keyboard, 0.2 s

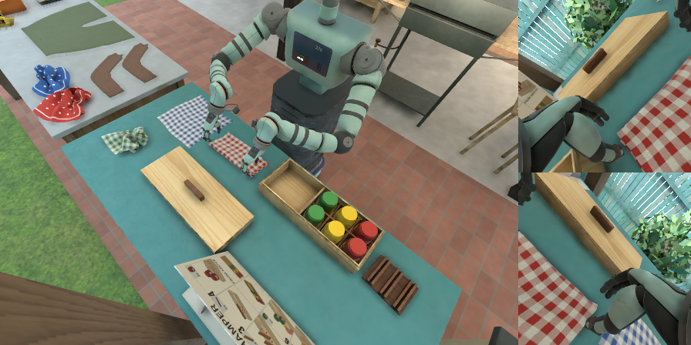R -142 796 713, 11 99 11, -67 16 -73, 43, tips 12 12 105, 18 67 105, 3 67 105. L 22 797 561, 10 99 11, 67 -15 73, 43, tips 13 -11 104, 18 -67 105, 3 -67 105. Base. Camera 1646, 6 83 55, 100 -7 0

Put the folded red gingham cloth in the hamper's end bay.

R> r2 L> a1 r3
